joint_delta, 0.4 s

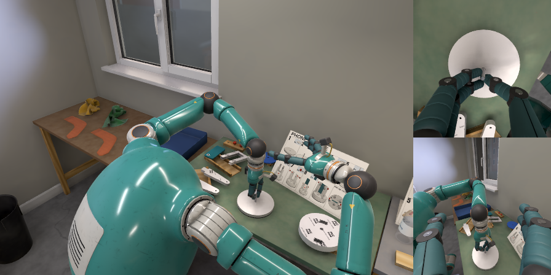R joints 49 72 21 116 -38 64 -128, 424 -184 367, 9 99 -9, 100 -9 0, 126, tips 0 -75 146, 12 74 147, -12 74 147. L joints 131 37 -92 106 -84 74 -58, 434 -38 52, 5 -1 -100, -89 -45 -4, 0, tips 0 10 145, 12 -8 147, -12 -4 145. Torso joints 327. Base. Camera -197 -643 855, 47 71 -52, 83 -56 -2

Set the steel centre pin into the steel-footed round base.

Ri500500500m500500500 L499500499500499499501511t500507500i500492500m500491500
